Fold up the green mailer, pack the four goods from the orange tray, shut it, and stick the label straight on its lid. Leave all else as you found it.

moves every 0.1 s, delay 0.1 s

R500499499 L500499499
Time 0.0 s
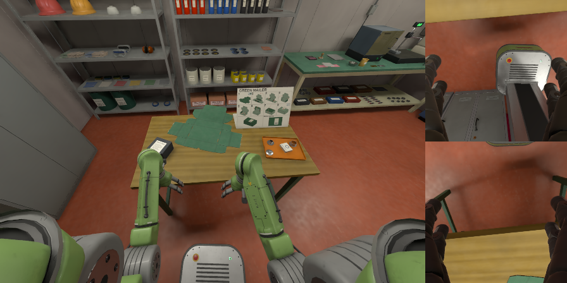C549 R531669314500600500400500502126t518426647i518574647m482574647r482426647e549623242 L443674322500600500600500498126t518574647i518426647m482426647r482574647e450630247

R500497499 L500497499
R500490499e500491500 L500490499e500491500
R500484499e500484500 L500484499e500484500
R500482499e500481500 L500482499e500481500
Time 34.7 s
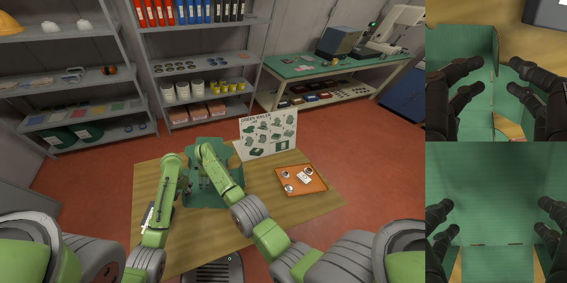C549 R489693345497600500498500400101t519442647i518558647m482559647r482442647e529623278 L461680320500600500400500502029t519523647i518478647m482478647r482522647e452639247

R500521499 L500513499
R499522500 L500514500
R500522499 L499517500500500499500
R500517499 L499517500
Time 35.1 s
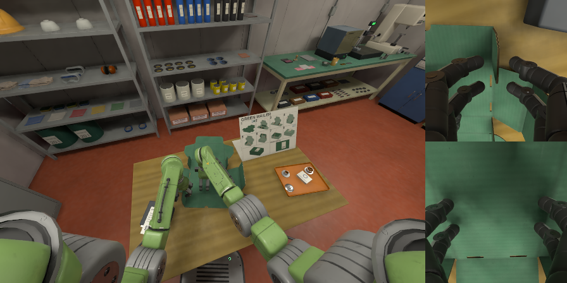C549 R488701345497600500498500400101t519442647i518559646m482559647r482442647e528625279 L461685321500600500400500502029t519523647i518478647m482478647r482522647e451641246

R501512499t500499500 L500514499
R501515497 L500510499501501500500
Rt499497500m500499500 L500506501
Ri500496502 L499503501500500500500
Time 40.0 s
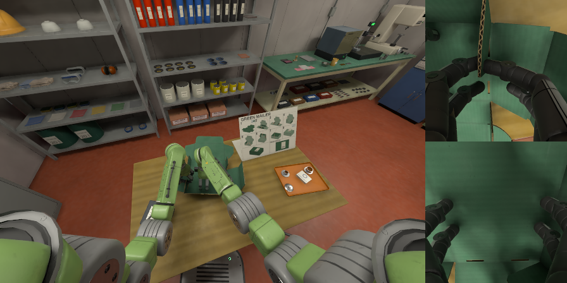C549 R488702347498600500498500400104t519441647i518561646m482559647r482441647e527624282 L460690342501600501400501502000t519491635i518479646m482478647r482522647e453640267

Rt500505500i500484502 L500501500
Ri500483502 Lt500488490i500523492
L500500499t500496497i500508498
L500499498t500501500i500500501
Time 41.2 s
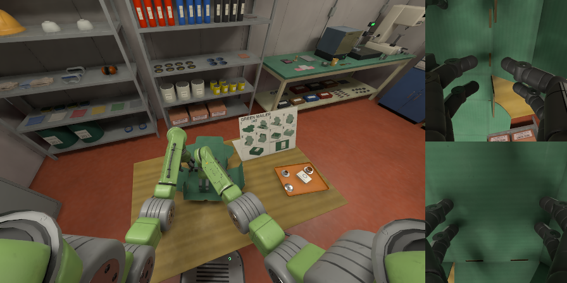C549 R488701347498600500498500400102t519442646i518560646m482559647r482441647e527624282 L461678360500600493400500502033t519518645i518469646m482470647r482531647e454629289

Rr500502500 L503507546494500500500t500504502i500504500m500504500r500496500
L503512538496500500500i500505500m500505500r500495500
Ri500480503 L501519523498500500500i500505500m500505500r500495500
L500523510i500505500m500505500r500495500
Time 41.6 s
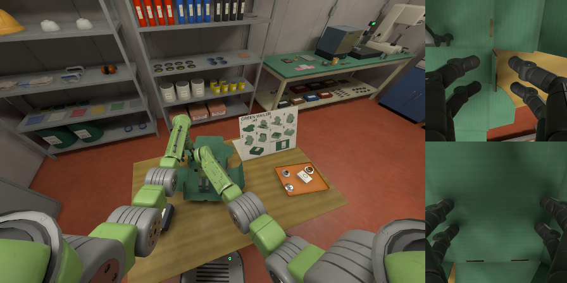C549 R488701347498600500498500400102t519442646i518561646m482559647r482441646e527623281 L461682374500599485400500502032t519522646i518474647m482474647r482526647e456618307

Ri500479503 L500522502
Rt500502501r500502501 L500516500
Ri500479503 L500509500
Ri500479503
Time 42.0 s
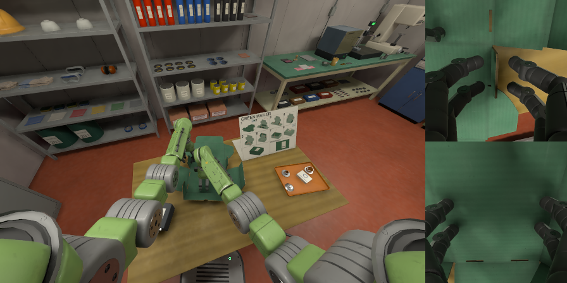C549 R488701347498600500498500400102t519442647i518560646m482559647r482441647e527623282 L461689375500599486400500502029t519522646i518477647m482478647r482523647e456618308

hold
Rt499502501i500479502
Ri500478502
hold
Rr500503500
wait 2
Lt500495500i500505500m500506500r500495500
hold
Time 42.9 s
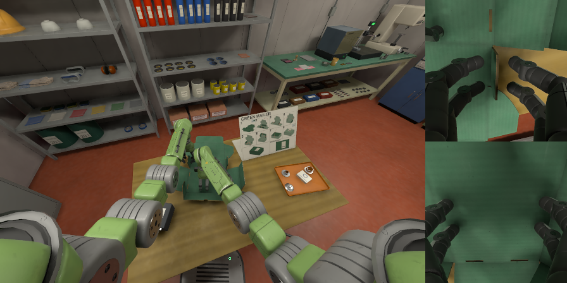C549 R488701347498600500497500400102t518441647i518559646m482559647r482442647e526623282 L461689375500599486400500502028t519522646i518478647m482478647r482522647e456619308

Lt500495500i500505500m500506500r500495500
Lt500495500i500505500m500506500r500495500
Rt500503501i500478503 Lt500495500i500505500m500506500r500495500
Lt500495500i500505500m500506500r500495500
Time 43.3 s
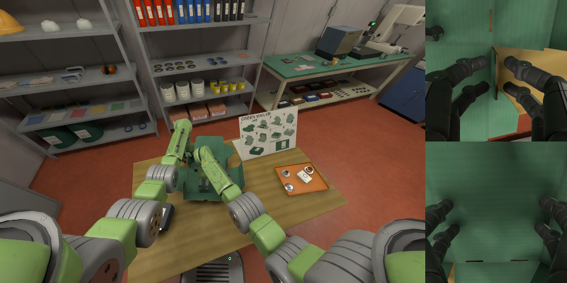C549 R488701347498600500497500400102t518441647i518559646m482559647r482442647e526623282 L461689375500599486400500502015t519515647i518484647m482485647r482516647e456619308

Lt500495500i500505500m500506500r500494500
Lt500495500i500505500m500506500r500494500
Rt500503500r500501501 Lt500495500i500505500m500506500r500494500
Lt499500500i500505500m500502500r500494500
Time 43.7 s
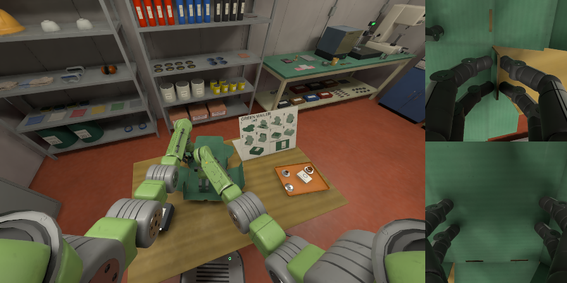C549 R488701347498600500498500400102t518441647i518559647m482559647r482442647e526623282 L461689375500599486400500502003t519509647i518490647m482491648r482509647e456619308

Ri500477502 Li500505500m500501499r500495500
L500502500t500492497i500509496m500513494r500490495
Rr500500501 Lt500478489i500527483m500531481r500472482
Lt500468480i500540468m500544466r500458466
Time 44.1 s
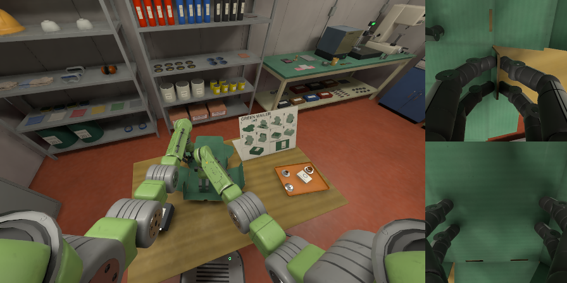C549 R488701347497600500498499400102t518441646i518559647m482559647r482442647e527623282 L461689375500599486400500502000t518508647i518493647m482492647r482507647e456619308

L501501500504500500500t500467476i500543463m500547460r500455461
L503502500511501500500m500546461r500456462
L503502498517501500500i500542465r500456463
L502503497520500500500t500469478i500542466
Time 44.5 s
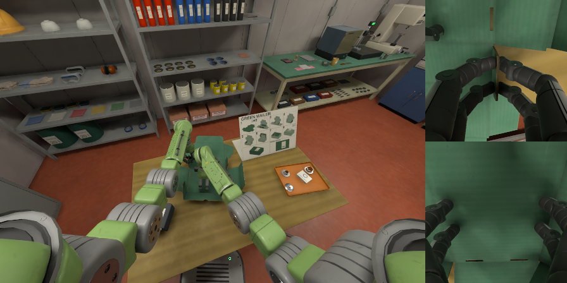C549 R488701347497600500497499400102t518441646i518559647m482559647r482442647e527623282 L462689375499600495400500503000t518506645i518494645m482494646r482506646e456626300

Rr500501500 L501503497521499499500i500542467
Rr500501500 L500504497521500499500
L500504496521500499500
Ri500480502r500502500 L500503494520500499500
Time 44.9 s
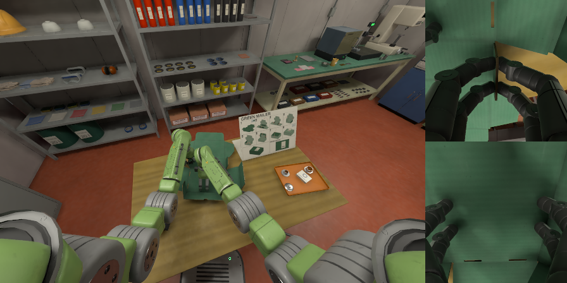C549 R488701347497600499497499400100t518441646i518557646m482559647r482440647e526623283 L462688373500598521400499503000t518505644i518494644m482494647r482506646e455638283

L500501492517499499500
Ri500481503r500503501 L500500490512499499500
L500500493508500500500
Rt500503501i500481503 L500500497505500500500
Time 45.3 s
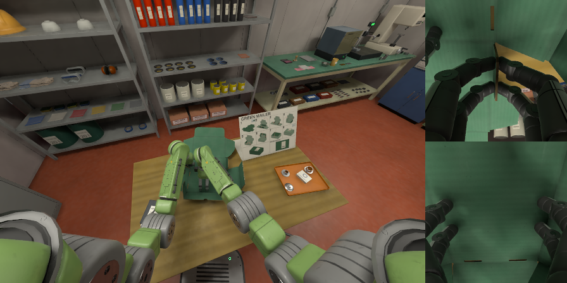C549 R488701347498600499497499400100t518442646i518558647m482559647r482441646e527623282 L462687368501593537400500503000t518506645i518494644m482494647r482506646e454643269

hold
Rr500502500
Rt500501501
Lt500500497i500507495
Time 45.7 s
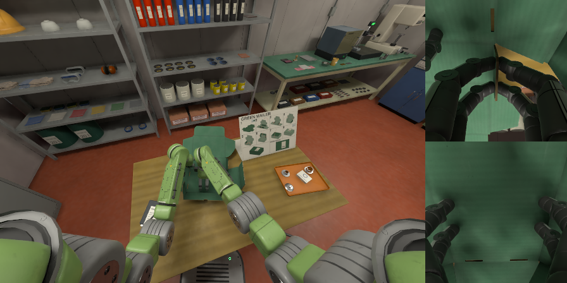C549 R488701347498600500497500400100t518443647i518559647m482559647r482442647e527623282 L462687367501592539400500503000t518506645i518494644m482494647r482506646e453643268

Rr500501500 Lt500515498i500492499
Rt500500501 Lt500512496
Lt500514497i500491498r500456462
Ri500480502 Lt500516501i500487501
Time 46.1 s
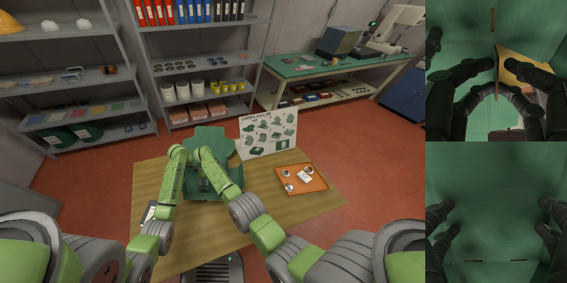C549 R488701347498600500497500400100t519442647i518559647m482559647r482442647e527623282 L462687367501592540400500503016t518519641i518487643m482494646r482506646e453643268

Rr500499500 Lt500511503i500484502
Rt500499500i500481502 Lt500505504i500483503
hold
hold
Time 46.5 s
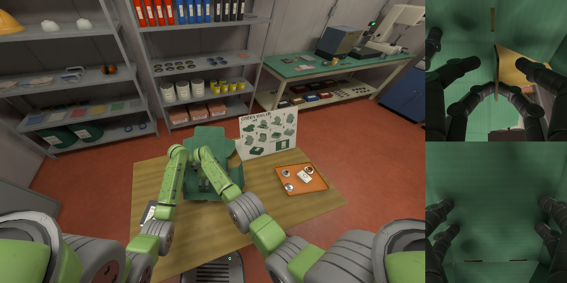C549 R488701347498600500498500400100t519442647i518558647m482559647r482442647e526623282 L462687367501592540400500503043t518529645i518470645m482494646r482506646e453643268

hold
R500500501500500500500r500499500
Ri500482502
Ri500488501
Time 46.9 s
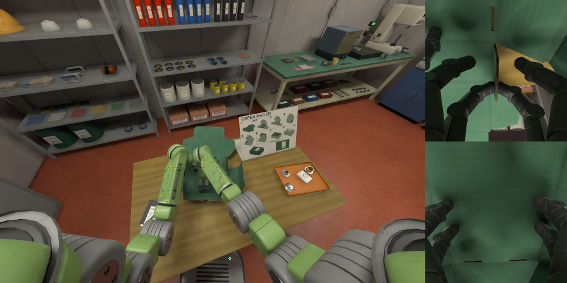C549 R488700346499600499498499400088t519441647i518545648m482559647r482441647e526622281 L462687367501592540400500503045t518529645i518468646m482494646r482506646e454643266

Ri500506500
Ri500509499
R501499498500500500500t500499499i500511499
Ri500512498
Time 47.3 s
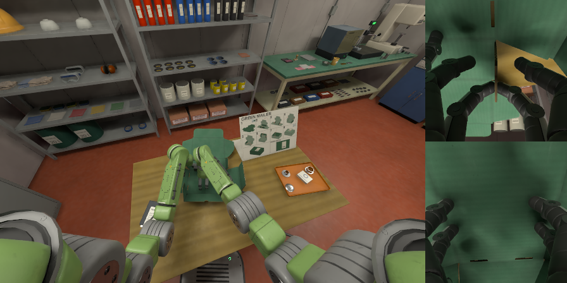C549 R488700346499600499498499400095t519441647i518552648m482559647r482440646e526622281 L462687366501592540400500503045t518529645i518468646m482494646r482506646e454643266

hold
Ri500504499r500501500
hold
Rt500498500i500503500m500502500r500498500 L502498495498500500500
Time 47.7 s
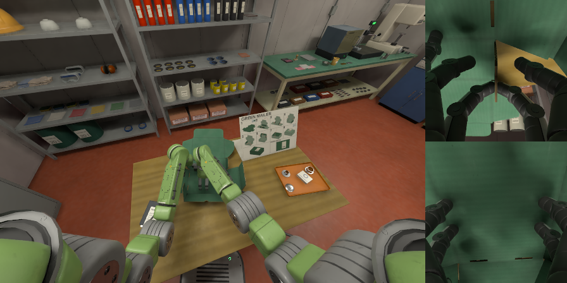C549 R488700346499600499497499400102t519441646i518559646m482559647r482441646e526622281 L462687366501592540400500503045t518529645i518468646m482494646r482506646e454643266

L504497488493500500500
L504497481488500501500
Rr500497500 L502498478486500501500
Rr500496500 L500501477486501501500
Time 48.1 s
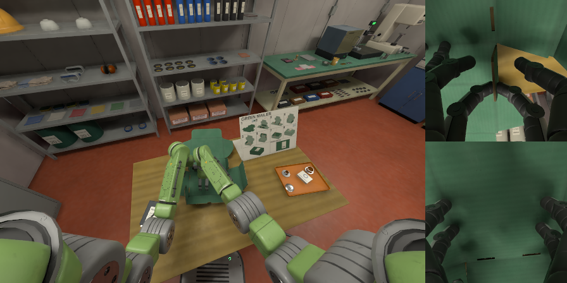C549 R488700346499600499497499400106t519439646i518561647m482561647r482444647e527623281 L463686360500597526400499502045t518529645i518468646m482494647r482506646e454641268

Rr500493500 L500504478485501500500
Rr500492499 L500505479485500500500
Rr500490499 L500508481485500501500
Rr500487498 L500512483487501501500
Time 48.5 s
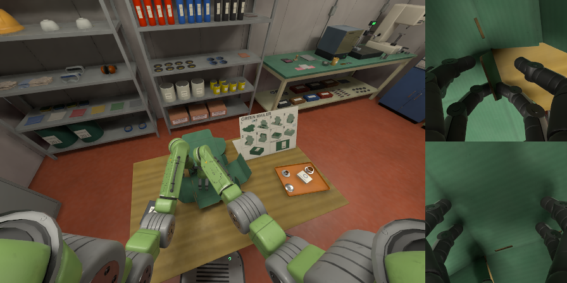C549 R488699346499600499497499400106t519439646i518561647m482561647r482446648e527623281 L463687353500600507400499502045t518529645i518468646m482494646r482507646e454639273

Rr500485497 L501514485491501500500
R501501500500500501500r500488497 L500513488496501500500i500501500
R502498497501500502500r500499499 L500509492
R503492495501500502500r500505501 L500507493m500544463
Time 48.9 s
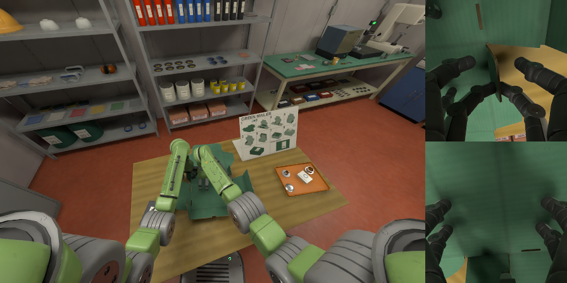C549 R488700345497600500498500400107t519439646i518562646m482561647r482432645e527623279 L463690348500600501400500503045t518529645i518468646m482496645r482508646e454639271

R503479496 L500507493
R501474499r500504501 Lm500543464
R500484500
hold
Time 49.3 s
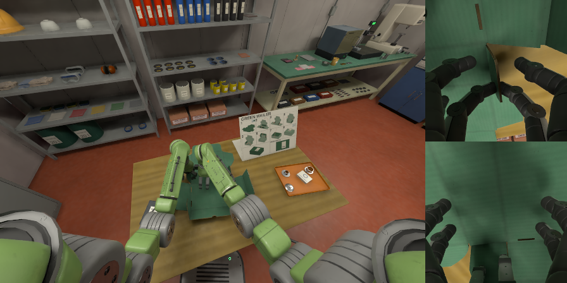C549 R488692345496600500498500400107t519439646i518562646m482561647r482437646e528622278 L463690348500600501400500503044t518529645i518468646m482496645r482508646e454639272

Rr500501500
R500500499
hold
hold
hold
R500500499
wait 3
R503495499500505500500t500505500i500494500m500496500r500506500
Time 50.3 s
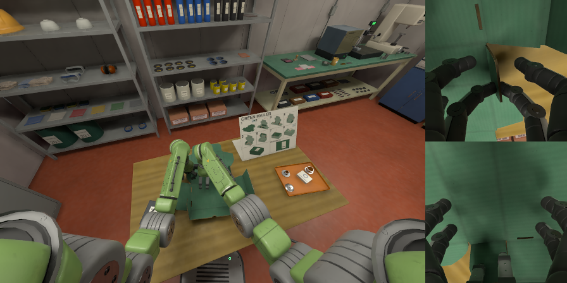C549 R488692345496600500498500400107t519439646i518562646m482561647r482438646e528622278 L463690348500600501400500503044t518529645i518468646m482496645r482508646e454639272

R506490498500510500500t500511500i500489500m500490500r500511500
R510484497500517500500t500511500i500487500m500489500r500513500
R514480496500522499500t500508500i500487500m500489500r500513500
R515477497500525499500t500505500i500487500m500488500r500513500
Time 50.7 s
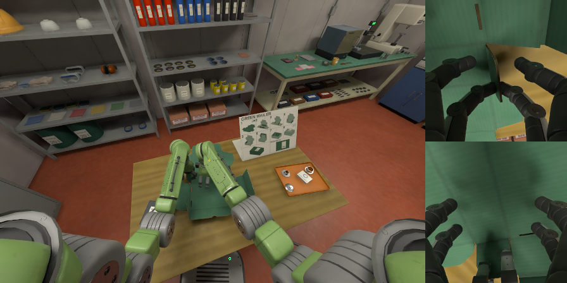C549 R491687344496600501480500402085t519449646i518551646m482552647r482450646e531622276 L463690348500600501400500503044t518529645i518468646m482496645r482508646e454639272

R515478496499525500500t500504500i500487500m500488500r500513500
R516481495499525500500t500505500i500488500m500488500r500512500
R517484495499525499500t500507500i500488500m500488500r500512500
R518487494499525499500t500509500i500488500m500488500r500512500
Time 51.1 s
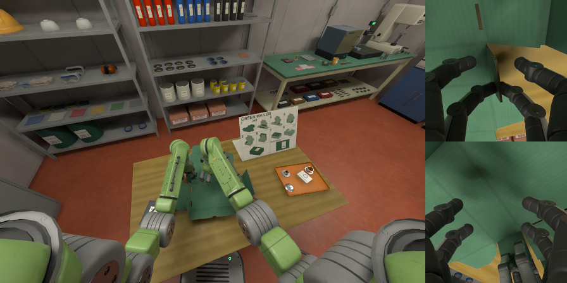C549 R498679343497600502446500416065t519455646i518536646m482538647r482464646e534621272 L463690348500600501400500503044t518529645i518468646m482496645r482508646e454639272

R519490493499524499500t500511500i500495500m500489500r500505500
R519494491499524499500t500512500i500495500m500495500r500505500
R520496491499525499500t500512500i500497500m500496500r500503500
R521498491499525499500t500503500i500492499m500493499r500508499
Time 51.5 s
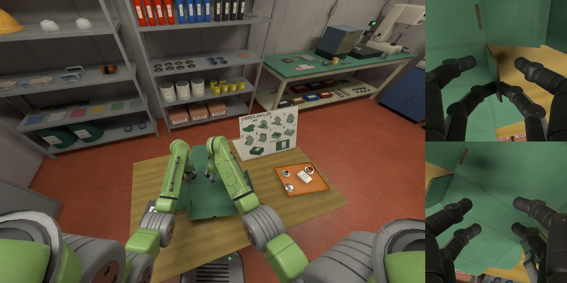C549 R506675340498600501420500440043t519468646i518527646m482527647r482473646e538622268 L463690348500600501400500503044t518529645i518468646m482496645r482508646e454639272

R521498491499525500500t500513496i500476492m500476492r500524492
R521498490499525500500t500503500i500500501m500499500r500500501
R521498490499524499500t500510498i500491497m500491497r500509497e508501489
R521502490499524499500t500497502i500512503m500512503r500488503e508502489
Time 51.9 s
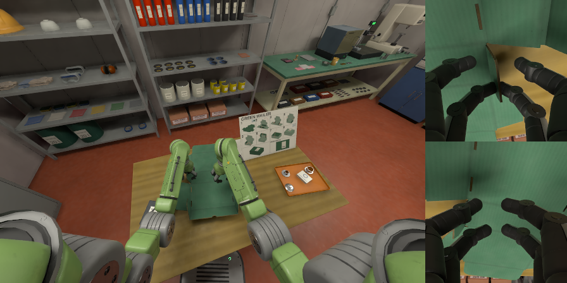C549 R515674336499600501404499473022t519478645i518516644m482515644r482484644e542624263 L463690348500600501400500503044t518529645i518468646m482496645r482508646e454639272

R520508491499523499500i500508502e507505489
R515515493499517499500e505508492
R508519496500510499500r500495501
R503521498i500502500m500502501r500498501
